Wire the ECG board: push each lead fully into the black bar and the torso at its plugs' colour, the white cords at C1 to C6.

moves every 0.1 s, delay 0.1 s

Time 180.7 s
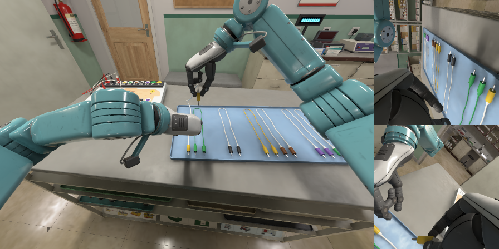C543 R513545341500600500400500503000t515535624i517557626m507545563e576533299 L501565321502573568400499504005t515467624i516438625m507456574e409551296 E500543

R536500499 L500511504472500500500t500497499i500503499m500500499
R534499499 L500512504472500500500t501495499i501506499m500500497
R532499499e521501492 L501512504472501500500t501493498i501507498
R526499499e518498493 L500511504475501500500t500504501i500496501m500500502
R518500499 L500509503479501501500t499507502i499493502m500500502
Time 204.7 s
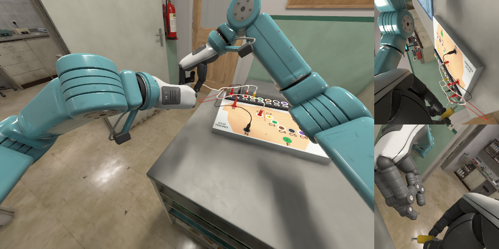C543 R506546343493600500401493509000t515536624i517558625m506545562e572537300 L496544330503550586400500503009t515470624i516436626m506456571e409550297 E500543

R536505505506504498500 L487501503500501501500m500500502
R546507506508504497500t503514495 L507503509500503501500m500500502
R552509506509505497500 L524504516499505500500m500500502
R556509507509506496500e543508482 L536505522499506500500
R557509507509506496500 L543506526499508500500
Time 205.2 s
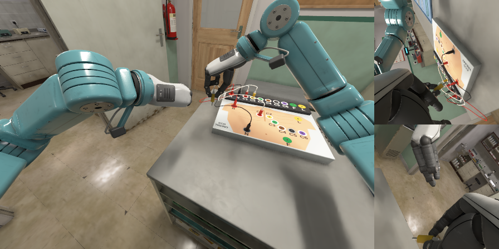C543 R525549346497599513401495515000t516536624i517558625m506545562e588542295 L496545333506551586400499507009t515470624i516436626m506457574e406550295 E500543

R558509507509506496500 L549508529499510500500
R558510507510506496500 L552509531499510500500
R558510507510506496500 L554509532499510500500
R557510507510506496500 L553508532499510500500
R557510508510506496500 L551508531499510500500
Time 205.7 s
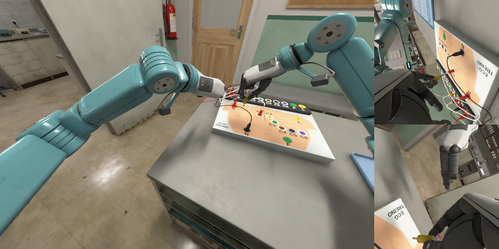C543 R559554350508595532404499527000t516536624i517558625m506545562e608546282 L525549349521554582403499525009t515470624i516436626m506457574e427550302 E500543

R557510508510506496500 L545507527499509500500
R557510507510506496500e525502470 L538505522499508500500
R553514507509506497500 L528504516499506500500
R545520507508505497500 L519503511e520492499
R530526506506504498500 L510502506500502499500e510494500
